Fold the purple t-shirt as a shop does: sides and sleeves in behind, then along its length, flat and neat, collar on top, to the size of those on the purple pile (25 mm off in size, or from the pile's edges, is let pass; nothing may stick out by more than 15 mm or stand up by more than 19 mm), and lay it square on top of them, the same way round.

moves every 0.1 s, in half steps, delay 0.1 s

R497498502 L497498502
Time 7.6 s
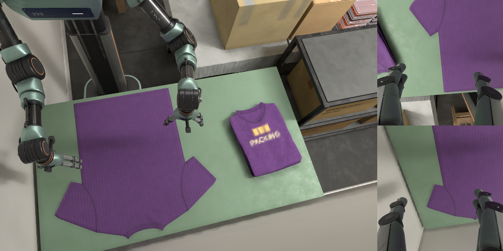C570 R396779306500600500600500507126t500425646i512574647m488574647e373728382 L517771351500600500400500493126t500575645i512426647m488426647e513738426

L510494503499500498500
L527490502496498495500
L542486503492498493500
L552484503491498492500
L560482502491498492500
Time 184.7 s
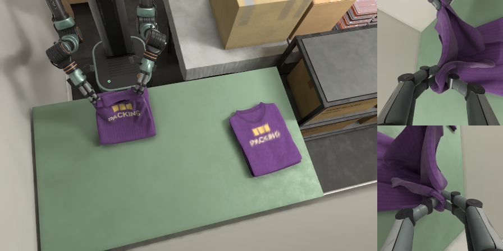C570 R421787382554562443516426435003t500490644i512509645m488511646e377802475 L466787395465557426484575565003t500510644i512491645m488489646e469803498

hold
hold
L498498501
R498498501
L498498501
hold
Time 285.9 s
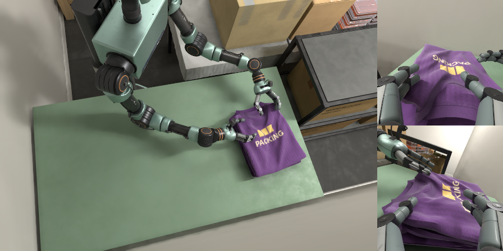C570 R597815361592525529536467413089t500446646i512552646m488553646e470813373 L627813385532525409408487464080t500549646i512452647m488452647e534801470

R494508502 L505510506
R496506501 L505512506
R496506501 L504510505
R496506501 L502510506
R496506501 L501508504
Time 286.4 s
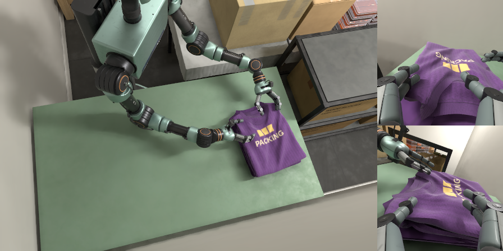C570 R596817361592525529536467413089t500446646i512552646m488553646e469813373 L628816386532525409408487464080t500549646i512452647m488452647e536800470

R496506501 L500508503
R497504502 L500506503
R497502502 L500504503
L498500501
hold
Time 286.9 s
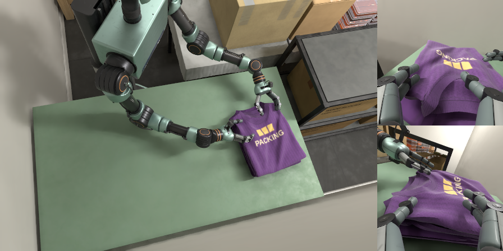C570 R596819361592525529536467413089t500446646i512552646m488553646e468813374 L629818387532525409408487464080t500549646i512452647m488452647e536800471

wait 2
R498498501 L497498502
R498498504 L498498504
R496498505 L496498505
R495498506 L496498505
R495498506 L496498508
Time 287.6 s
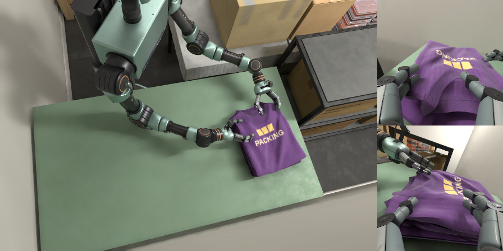C570 R596819362592525529536467413089t500446646i512552646m488553646e468813374 L629818388532525409408487464080t500549646i512452647m488452647e536800471

R495498506
R493498508 L496498505
R494500509 L495498506
R496500508t500499499 L496500508
R495498506 L496498508
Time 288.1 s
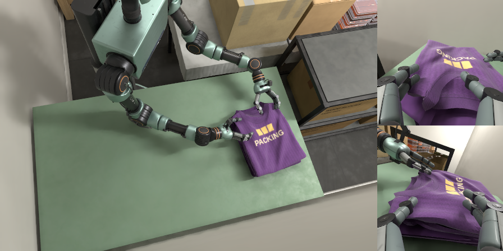C570 R595819363592525529536467413089t500446646i512552646m488553646e467814376 L628819389532525409408487464080t500549646i512452647m488452647e535801472

R495498506 L498498507
R495498506t500498500 L496498505
R495498506 L496498505
R496498505
hold
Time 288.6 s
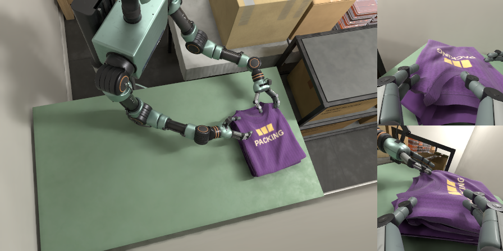C570 R594819365592525529536467413090t500445645i512552646m488553646e466814378 L628819391532525409408487464080t500549646i512452647m488452647e535802473

R498498501 L498498501
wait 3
Rt500500501
hold
hold
R498502501 L498500501
R498506501 L497504500
R499508498 L497508500
R499508498 L499508498
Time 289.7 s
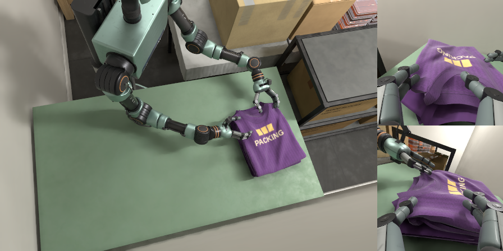C570 R594819365592525529536467413089t500446646i512552646m488553646e466814378 L628819390532525409408487464080t500549646i512452647m488452647e535802473

R499510498t500499499 L500508500
R500510500 L500506500
R498506501 L498504501
R498504501 L498504501
R498504501 L497504502498500501500
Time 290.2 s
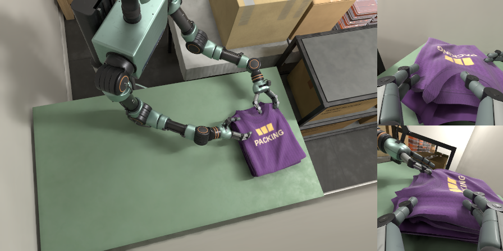C570 R594821365592525529536467413089t500447645i512552646m488553646e466814377 L628821390532525409408487464080t500549646i512452647m488452647e535801473

R497504502
Rt500498500 L496502505
R496504505499500498500 L496502508
Rt500497500 L496502508
R495502506 L496500505500500500500
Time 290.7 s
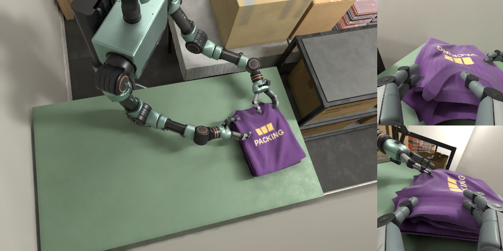C570 R594822365593524529536467413088t500448645i512552646m488553646e466814378 L627822391532524408408487464080t500549646i512452647m488452647e535802474

R495502506t500496500 L496500505
R495502506t500496500 L496500505
R495502504t500496500 L496500505
R495502504 L496500505
R495502504
